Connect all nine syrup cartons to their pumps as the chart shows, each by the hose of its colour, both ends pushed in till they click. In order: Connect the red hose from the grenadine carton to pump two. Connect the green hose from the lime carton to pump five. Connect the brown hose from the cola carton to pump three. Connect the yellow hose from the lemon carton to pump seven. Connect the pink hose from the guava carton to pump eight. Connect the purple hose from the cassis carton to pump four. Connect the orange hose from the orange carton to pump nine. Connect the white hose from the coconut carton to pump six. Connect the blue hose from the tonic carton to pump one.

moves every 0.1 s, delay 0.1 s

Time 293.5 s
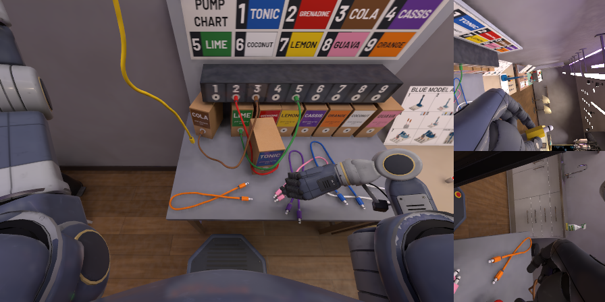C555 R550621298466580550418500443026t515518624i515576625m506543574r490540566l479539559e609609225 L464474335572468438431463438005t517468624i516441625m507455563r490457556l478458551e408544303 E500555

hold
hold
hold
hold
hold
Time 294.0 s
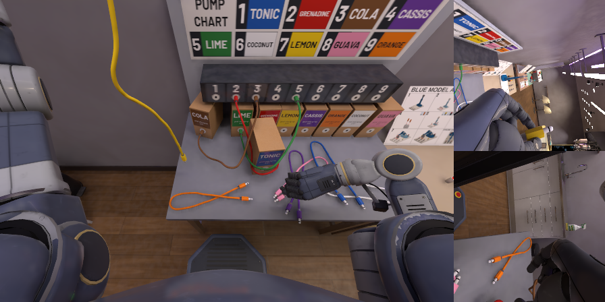C555 R550621298466580550418500443026t515518624i515576625m506543574r490540566l479539559e609609225 L464474335572468438431463438005t516468624i516441625m507455563r490457556l478458551e408544303 E500555

hold
hold
hold
hold
hold
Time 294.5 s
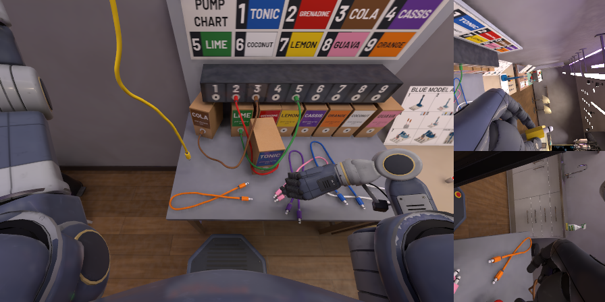C555 R550621298466580550418500443026t515518624i515576625m506543574r490540566l479539559e609609225 L464474335572468438431463438005t516468624i516441625m507455563r490457556l478458551e408544303 E500555

hold
hold
hold
hold
hold
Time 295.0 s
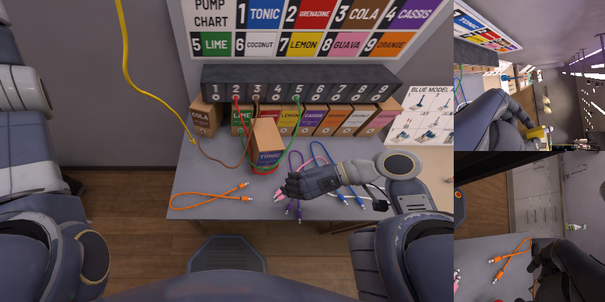C555 R550621298466580550418500443026t515518624i515576625m506543574r490540566l479539559e609609225 L464474335572468438431463438005t516468624i516441625m507455563r490457556l478458551e408544303 E500555

hold
hold
hold
hold
Lt502486496
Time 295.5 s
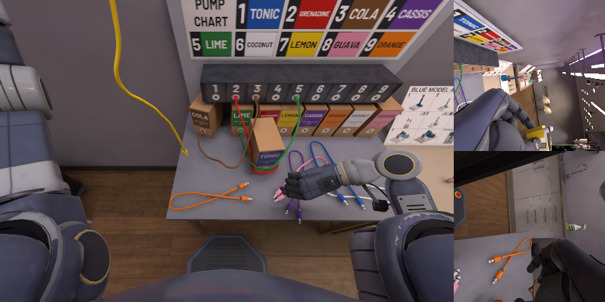C555 R550621298466580550418500443026t515518624i515576625m506543574r490540566l479539559e609609225 L464474335572468438431463438005t516468624i516441625m507455563r490457556l478458551e408544303 E500555

hold
hold
hold
hold
hold
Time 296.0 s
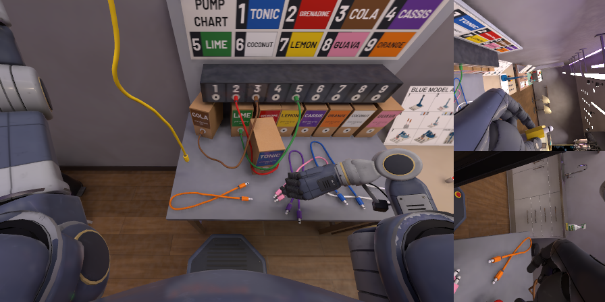C555 R550621298466580550418500443026t515518624i515576625m506543574r490540566l479539559e609609225 L464474335572468438431463438005t516468624i516441625m507455563r490457556l478458551e408544303 E500555

hold
hold
hold
hold
hold
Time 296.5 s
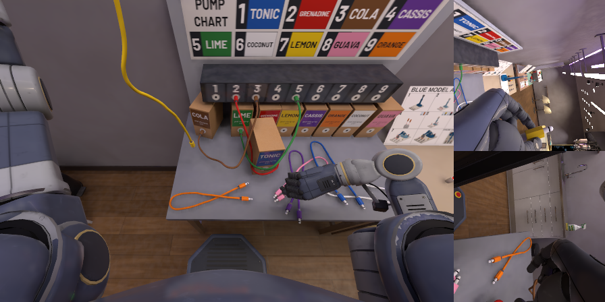C555 R550621298466580550418500443026t515518624i515576625m506543574r490540566l479539559e609609225 L464474335572468438431463438005t516468624i516441625m507455563r490457556l478458551e408544303 E500555

hold
hold
hold
hold
hold
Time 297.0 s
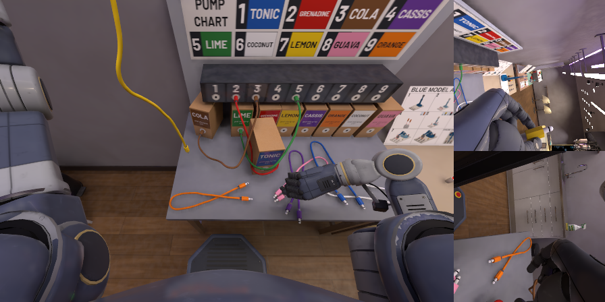C555 R550621298466580550418500443026t515518624i515576625m506543574r490540566l479539559e609609225 L464474335572468438431463438005t516468624i516441625m507455563r490457556l478458551e408544303 E500555

hold
hold
hold
hold
Lt503486496i502513496
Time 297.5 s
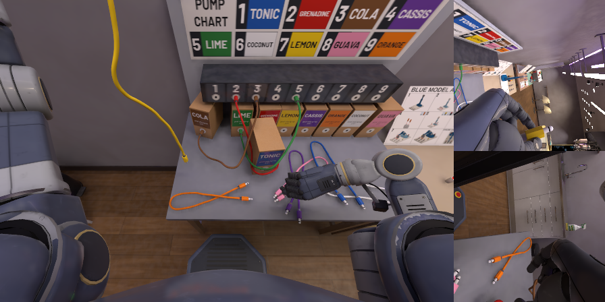C555 R550621298466580550418500443026t515518624i515576625m506543574r490540566l479539559e609609225 L464474335572468438431463438005t516468624i516441625m507455563r490457556l478458551e408544303 E500555

hold
hold
hold
hold
hold
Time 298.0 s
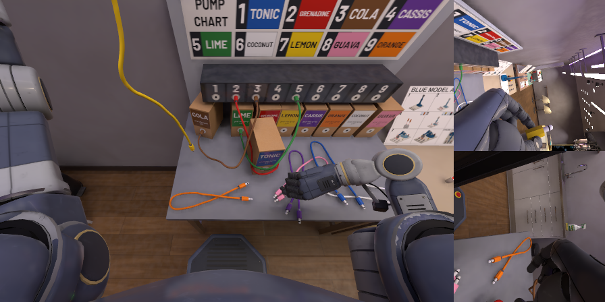C555 R550621298466580550418500443026t515518624i515576625m506543574r490540566l479539559e609609225 L464474335572468438431463438005t517467624i516440626m507455563r490457556l478458551e408544303 E500555

hold
hold
hold
hold
hold
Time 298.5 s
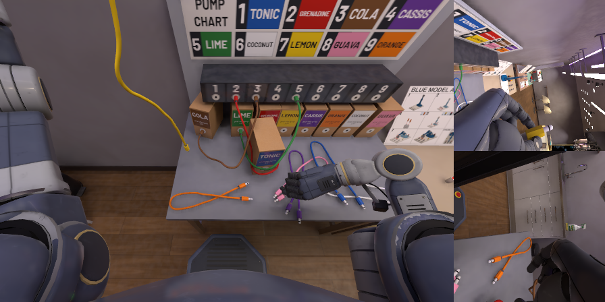C555 R550621298466580550418500443026t515518624i515576625m506543574r490540566l479539559e609609225 L464474335572468438431463438005t517467624i515440626m507455563r490457556l478458551e408544303 E500555

hold
hold
Lt500487496i502515495
hold
hold
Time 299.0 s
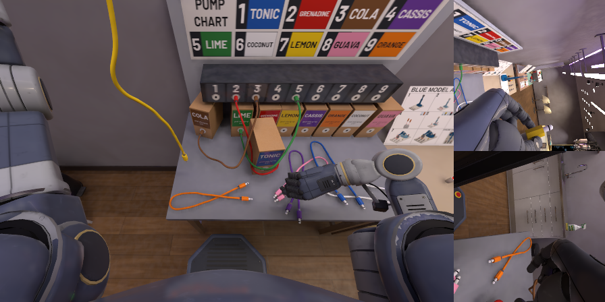C555 R550621298466580550418500443026t515518624i515576625m506543574r490540566l479539559e609609225 L464474335572468438431463438005t517467624i515440626m507455563r490457556l478458551e408544303 E500555

hold
hold
hold
hold
hold
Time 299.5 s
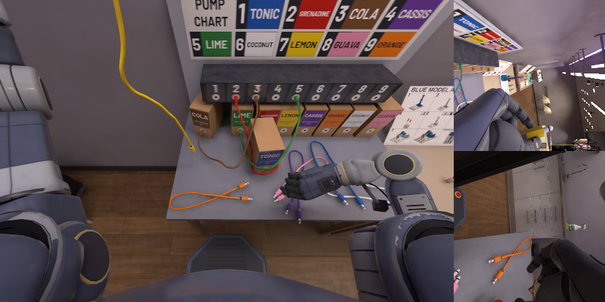C555 R550621298466580550418500443026t515518624i515576625m506543574r490540566l479539559e609609225 L464474335572468438431463438004t516467624i515440626m507455563r490457556l478458551e408544303 E500555

hold
hold
hold
hold
hold
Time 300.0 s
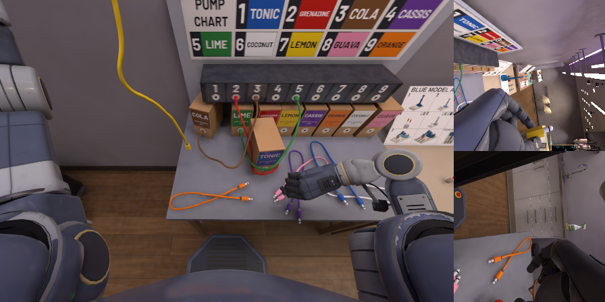C555 R550621298466580550418500443026t515518624i515576625m506543574r490540566l479539559e609609225 L464474335572468438431463438004t516467624i515440626m507455563r490457556l478458551e408544303 E500555

hold
hold
hold
hold
hold
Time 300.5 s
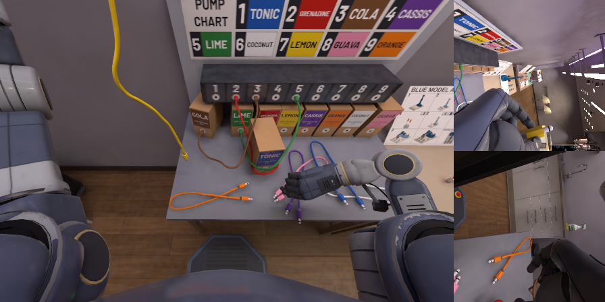C555 R550621298466580550418500443026t515518624i515576625m506543574r490540566l479539559e609609225 L464474335572468438431463438004t516467624i515440626m507455563r490457556l478458551e408544303 E500555

hold
hold
hold
hold
hold
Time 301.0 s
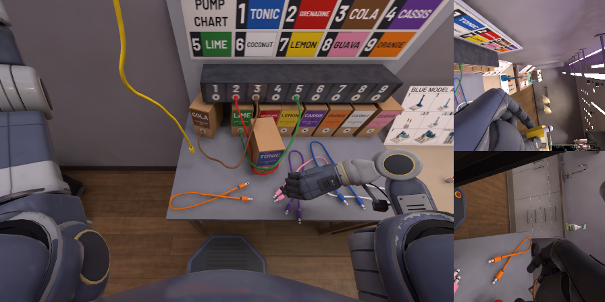C555 R550621298466580550418500443026t515518624i515576625m506543574r490540566l479539559e609609225 L464474335572468438431463438004t516467624i515440626m507455563r490457556l478458551e408544303 E500555

hold
hold
hold
hold
hold
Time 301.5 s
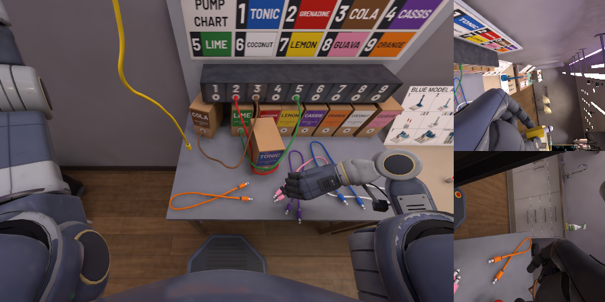C555 R550621298466580550418500443026t515518624i515576625m506543574r490540566l479539559e609609225 L464474335572468438431463438004t516467624i515440626m507455563r490457556l478458551e408544303 E500555

hold
hold
hold
hold
hold
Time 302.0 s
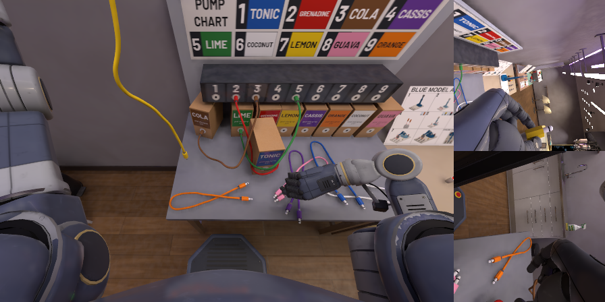C555 R550621298466580550418500443026t515518624i515576625m506543574r490540566l479539559e609609225 L464474335572468438431463438004t516467624i515440626m507455563r490457556l478458551e408544303 E500555

hold
hold
hold
hold
hold
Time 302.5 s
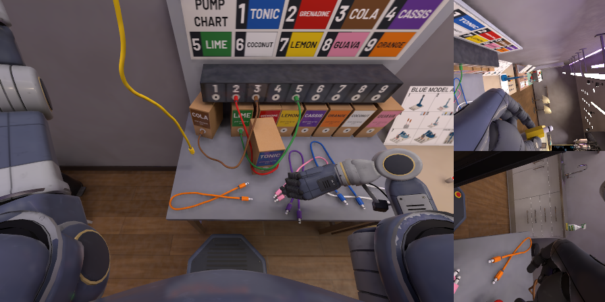C555 R550621298466580550418500443026t515518624i515576625m506543574r490540566l479539559e609609225 L464474335572468438431463438004t516467624i515440626m507455563r490457556l478458551e408544303 E500555

hold
hold
hold
hold
hold
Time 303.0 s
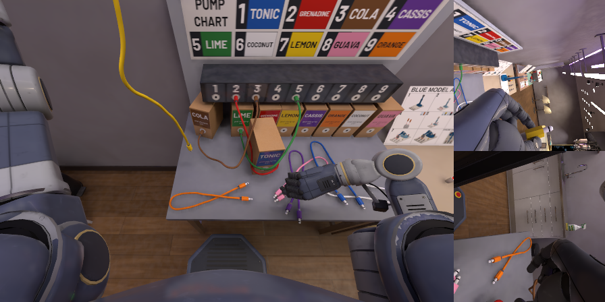C555 R550621298466580550418500443026t515518624i515576625m506543574r490540566l479539559e609609225 L464474335572468438431463438004t516467624i515440626m507455563r490457556l478458551e408544303 E500555

hold
hold
hold
hold
hold
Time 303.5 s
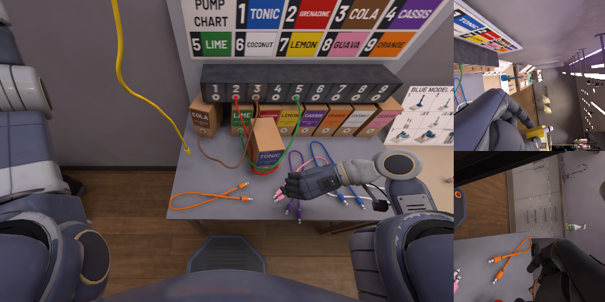C555 R550621298466580550418500443026t515518624i515576625m506543574r490540566l479539559e609609225 L464474335572468438431463438004t516467624i515440626m507455563r490457556l478458551e408544303 E500555

hold
hold
hold
hold
hold
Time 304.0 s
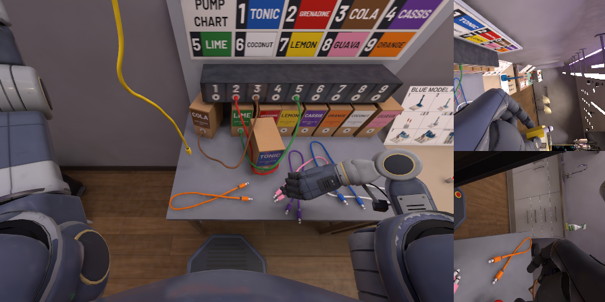C555 R550621298466580550418500443026t515518624i515576625m506543574r490540566l479539559e609609225 L464474335572468438431463438004t516467624i515440626m507455563r490457556l478458551e408544303 E500555

hold
hold
L505501492
L512502485
L516502479
L519503475
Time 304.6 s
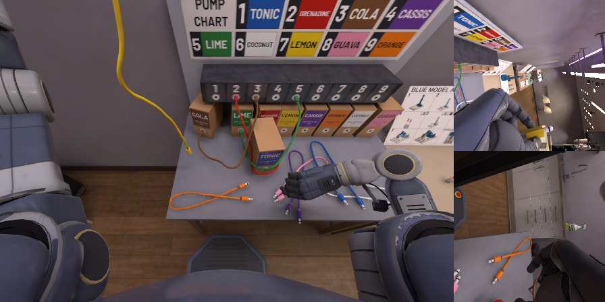C555 R550621298466580549418500443026t515518624i515576625m506543574r490540566l479539559e609609225 L467475332572468438431463438004t516467624i515440626m507455563r490457556l478458551e407546303 E500555

L520504474
L520504474e494510498
L520504475
L520504475
L520504475
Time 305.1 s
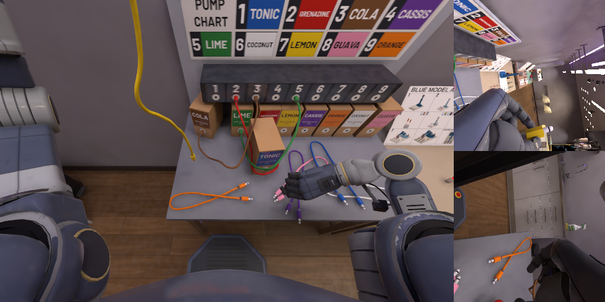C555 R550621298466580549418500443026t515518624i515576625m506543574r490540566l479539559e609609225 L478477319572468438431463438004t516467624i515440626m507455563r490457556l478458551e404553303 E500555

L521504474t502488496
L521504475
L520504475
L520504474e496499497
L520504474
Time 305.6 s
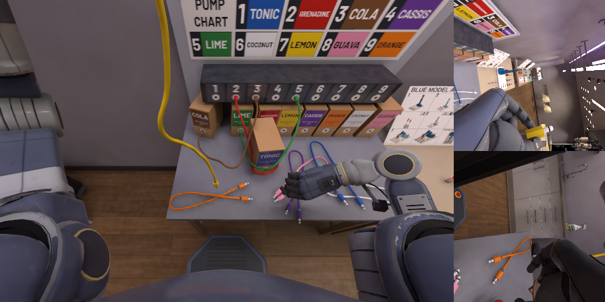C555 R550621298466580550418500443026t515518624i515576625m506543574r490540566l479539559e609609225 L490479306572468438430463438005t516468624i516440625m507455563r490457556l478458551e404556303 E500555

L519504474
L518507476
L514518483
L508530490
L502537495
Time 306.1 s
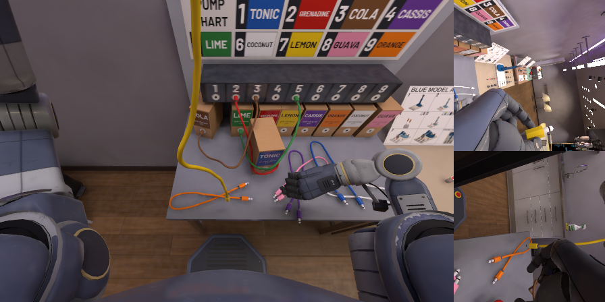C555 R550621298466580550418500443026t515518624i515576625m506543574r490540566l479539559e609609225 L500484294572468438431463438005t516468624i516440625m507455563r490457556l478458551e402556302 E500555

L499539498t502484495i503518493e494532494
L499533499t503480493i504521491e494528493
L499525498t503477491i505524489e498521495
L500518498t503474489i505527487e498517496
L500514498t503476490i505525488e500512497
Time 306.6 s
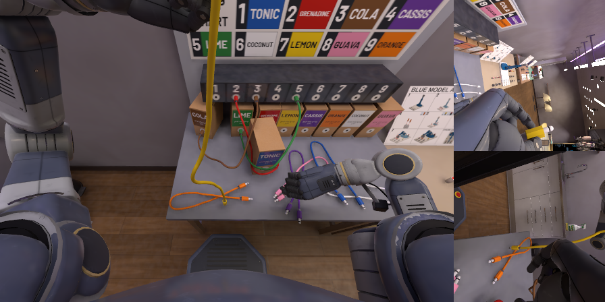C555 R550620298466580550418500443026t515518624i515576625m506543574r490540566l479539559e609609225 L501502293572468438430463438004t517468624i516441625m507455563r490457556l478458551e400572299 E500555

Lt502484495i503517493m500499499l501500499e499507498
L499502499t501488496i502514495
hold
Ll500500501
L500499498
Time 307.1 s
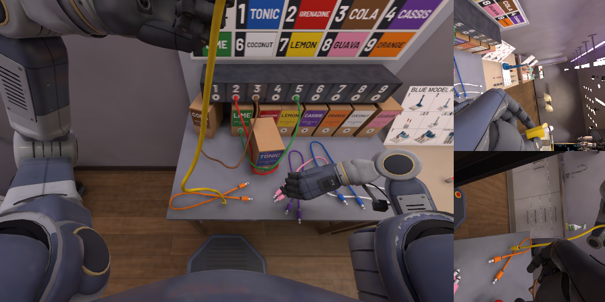C555 R550621298466580550418500443026t515518624i515576625m506543574r490540566l479539559e609609225 L501506293572468438431463438005t517468624i516441625m507454562r490457556l478458550e399576298 E500555

hold
hold
hold
hold
hold
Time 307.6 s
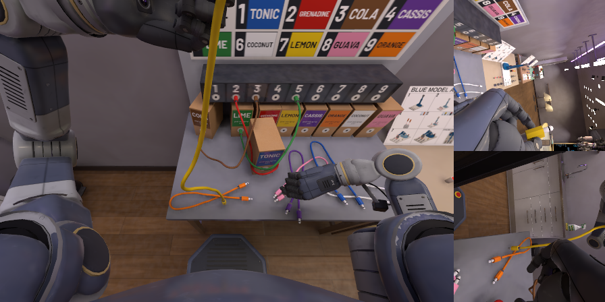C555 R550621298466580550418500443026t515518624i515576625m506543574r490540566l479539559e609609225 L501506293572468438431463438005t517468624i516441625m507454562r490457556l478458551e399576298 E500555

hold
R499501499500499500500
R494505497501496501500
R488510495503493502500
R479518492504488503500
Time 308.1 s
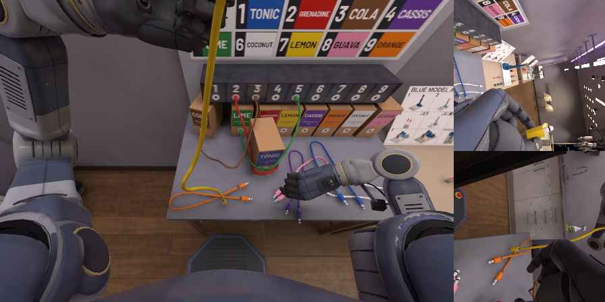C555 R549622297464579549419500441026t515518624i515576625m506543574r490540566l479539559e608609225 L501506293572468438431463438005t517468624i516441625m507454562r490457556l478458551e399576298 E500555

R471526490506483504500e490513503
R466530489507481505500
R464531489507480505500e497506510
R465530489506480505500e504500517
R467529491506482504500e500504519
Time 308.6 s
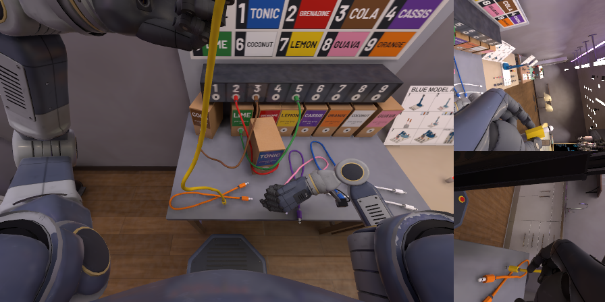C555 R532635293443570543441502419026t515518624i515576625m506543574r490540566l479539559e603615227 L501506293572468438431463438005t517468624i516441625m507454562r490457556l478458551e399575298 E500555

R468525495504488503500
R470521499502493502500
R473517502
R476514503
R482510502
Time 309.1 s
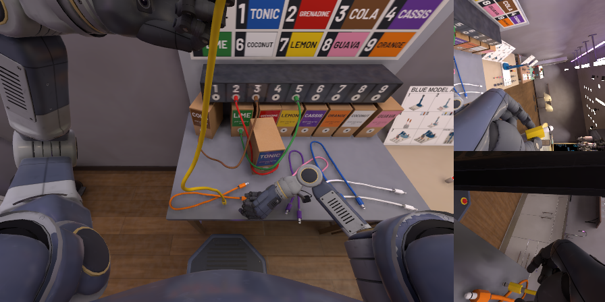C555 R515648291432565534459505409026t515518624i515576625m506543574r490540566l479539559e600620237 L501506293572468438431463438005t517468624i516441625m507454562r490457556l478458551e399575298 E500555

R489506501
R495503500
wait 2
R500499499
R499500499t500504500i500496500
R493504500t500505500
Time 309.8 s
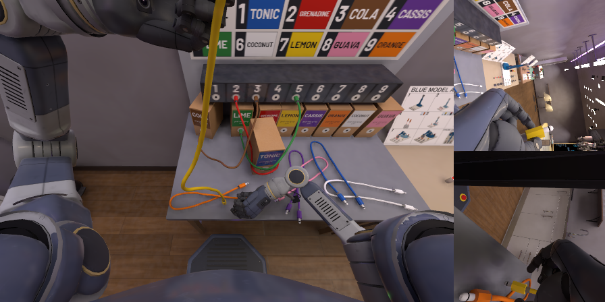C555 R509652292432565534458505409026t515518624i515576625m506543574r490540566l479539559e597622239 L501506293572468438431463438005t517468624i516441625m507454562r490457556l478458551e399575298 E500555

R487507500500500499500i500496500
R482508500t500504500i500496500
R481509502500500499500t500504500i500496500
R483507504t500504500i500496500
R487504505t500504500i500496500
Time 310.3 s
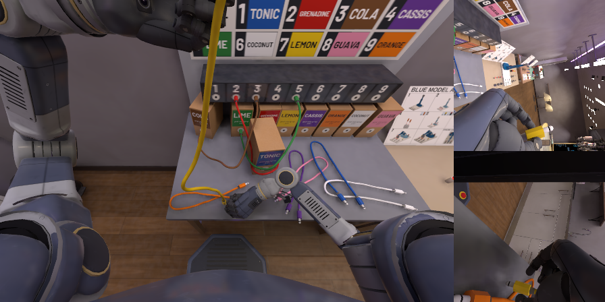C555 R501656293433566534459505409016t515525624i515569625m506543574r490540566l479539559e592626244 L501506293572468438430463438005t517468624i516441625m507454562r490457556l478458551e399575298 E500555

R492501503t500504500i500496500
R497500500t500504500i500496500
Rt500504500i500496500
Rt499504500i500496500
Rt499504500i500495500
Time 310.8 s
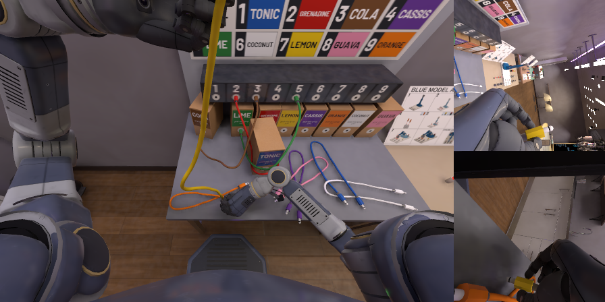C555 R498657294433566534458505409007t515531624i515563625m506543574r490540566l479539559e590627245 L501506293572468438430463438005t517468624i516441625m507454562r490457556l478458551e399575298 E500555

Rt500501500i500499500
Rt501509498i501491498m500500499r500500499
R500498500t502516495i503485495m500500497r500500497l500500497
R500489499t502521493i503480493
R500479499m500500497r500500497
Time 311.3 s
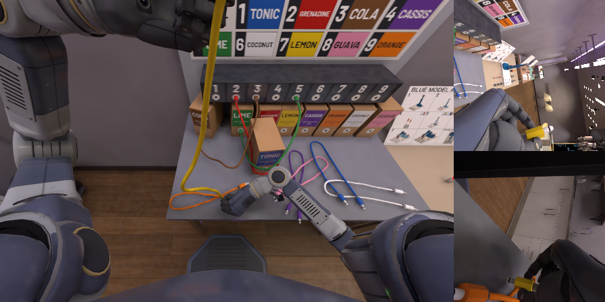C555 R498657294433566534458505409004t515533625i516561626m507544573r490540565l479539558e590627245 L501506293572468438430463438005t517468624i516441625m507454562r490457556l478458551e399575298 E500555

R501473499500500499500i503481493m500500497r500500497l501501498
R501471500498502496500m500500497r500500497l501501498 L500500499
R502474503494506489500m500500497r500500497l501501498 L499503499500499501500
R504478506489510482500m500500497r500500497l500500498 L498508500500497503500
R505481508485513478500 L493522503501492508500
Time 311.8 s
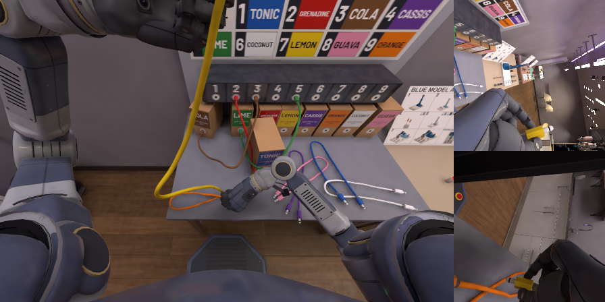C555 R499642295444576533454505412004t515533625i515560626m507544568r490540560l479541554e589626258 L500507293573469439432462437005t517468624i516441625m507454562r490457556l478458551e398576297 E500555

R505482510483515477500m500500497r500501498l500500498 L488537505502487514500
R505482510482515478500 L485544505502485517500e469498466
R505482510481515479500m500500497r500501498l500501498 L485546504502484518500t501484495i503518493m500501501e471496464
R505483511480515480500 L487546504502484518500t501480493i504521491e475494465
R506484511480515481500 L488546505502485518500t502477491i505524489e479493467
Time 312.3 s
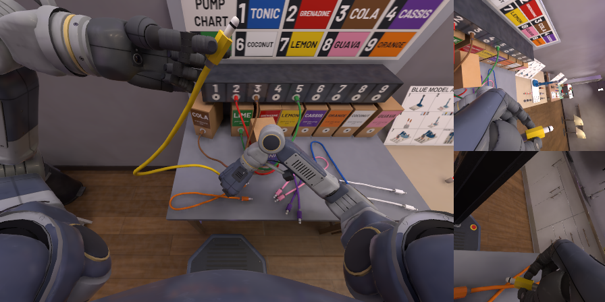C555 R503634300484597516434501424004t515533625i515560626m507544564r490541557l479541552e587616282 L495527297590490457458451424005t517468624i516441625m507455562r490457556l478458551e386576283 E500555

R507484511480516483500m500501499r499502499 L488546506501486518500t502474490i505526487e483492470
R507485511480519485500e498477521 L489546506501486519500t503471488i505529485e485488474
R508486507486525489500e512481509 L489546506502486519500t503469487i506530485e488484476
R509486504493532492500e520491495 L489546506501487519500
R510486502495535494500e520500487 L490546505500487520500t504469486
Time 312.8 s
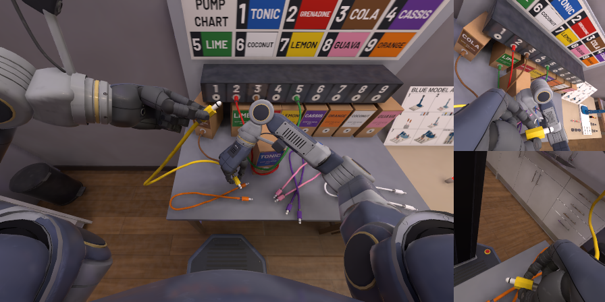C555 R508626304513597480412502452004t515533625i515560626m507545563r490542556l478542551e585604296 L488554302596523483499445416004t516468624i516442625m507455563r490457556l478458551e377571266 E500555

R510487502496536494500e518502484 L490546505500488520500
R510487502495536494500e517502484 L490546507500489520500
R509487503495536495500e516501485 L489546507499490520500
R509487503494536496500e515502485 L490545507498491519500
R510487502493536497500e513501486 L490542507498491518500e513479528
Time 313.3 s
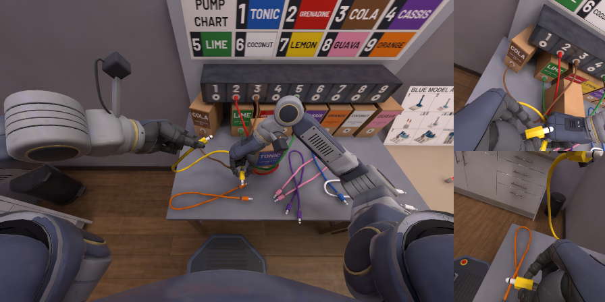C555 R512619306505594465402511517004t514533625i515560626m507545563r490542556l478542551e595604288 L482581307583556502536451420004t516467624i516441625m507455563r490457556l478458551e376556263 E500555

R510487501493536498500e512501486 L494529504499494513500e512494528
R510486501493535498500e511500487 L497514501500497507500t505471487i506531484e508502518
R510486501492535499500e509499488 L499505499
R510487500492535500500e509500489 Lt504477491i505524488
R510487500493535501500e508500490 Lt502486495i503517493m500499499l500500499
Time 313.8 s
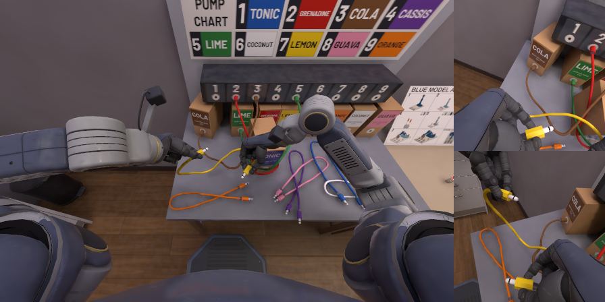C555 R517611307481588457434521572004t514533625i515560626m507545563r490542556l478542551e602605280 L478596309570571508551458425004t516467624i516441625m507455563r490457556l478458551e380552273 E500555

R510487500493535502500e507499492 Lt502488496i503514495
R510487500493535503500 L500499500
R511487500493535504500 Li502514495l501500500
R510487499494535505500e505494497
R509487498494535505500e513483500
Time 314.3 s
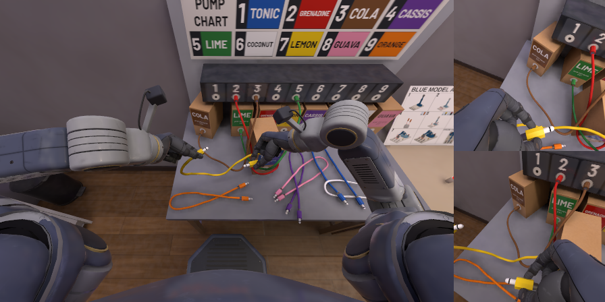C555 R521604308451581469491531595004t514533625i515560626m507545563r490542556l478542551e605604275 L478595309570571508551458425006t517468624i517441625m507454562r490457556l478458550e380552273 E500555

R510487498495534506500e518473500
R509487498496533506500e522464502
R507489498497529506500e516464505
R506492498498523505500e509470505
R503495498499513503500e505482503
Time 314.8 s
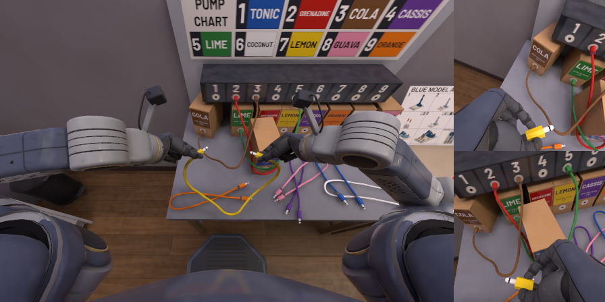C555 R525597309432573500544540581004t514533625i515560626m507545563r490542556l478542551e614590276 L478595309570571508551458425006t517468624i516441625m507454562r490457556l478458550e380552273 E500555

hold
hold
hold
R500499499500500500500
hold
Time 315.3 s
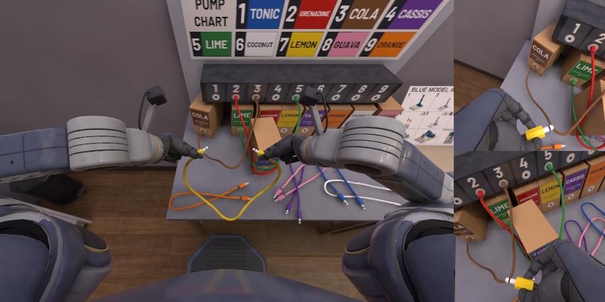C555 R526596309430571508551542575004t514533625i515560626m507545563r490542556l478542551e615585277 L478595309570571508551458425006t517468624i516441625m507454562r490457556l478458550e380552273 E500555

Rt504520493
R500500499
hold
Le501513505
Le503524509
